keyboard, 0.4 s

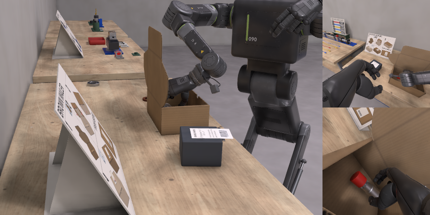R 37 449 1386, -26 90 34, -95 -16 -28, 43, tips 15 18 124, 23 76 125, 6 76 125, -10 41 66, -21 39 60. L 360 154 1268, -51 78 36, 57 0 82, 22, tips 15 -28 124, 24 -65 125, 6 -65 125, -10 -40 66, -22 -39 60. Base. Camera 495, 0 31 95, 100 -1 0

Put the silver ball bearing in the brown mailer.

R> d2 r75 w7 q1 l1 z3 thumb 0 -3 0 index 1 3 0 middle 0 2 0 L> x1
